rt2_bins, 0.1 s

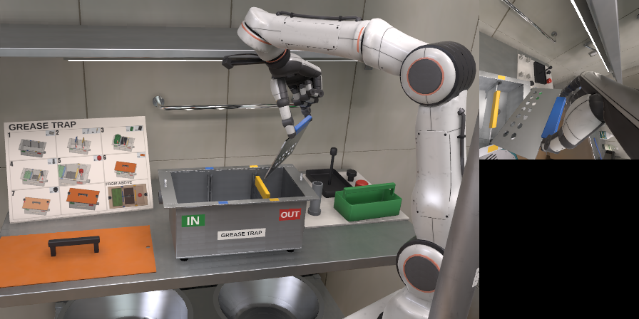R 543 -69 369, -29 -20 -94, 49 -87 3, 79, tips 21 -2 177, 21 133 178, 9 64 89, -15 61 79, -31 60 72. Base. Camera -352 786 761, 74 -55 -38, -58 -81 5

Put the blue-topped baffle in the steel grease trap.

0 134 139 127 124 136 141 135 128 128 128 128 128 128 128 128 128 128 128 128 128 128 128 128 128 128
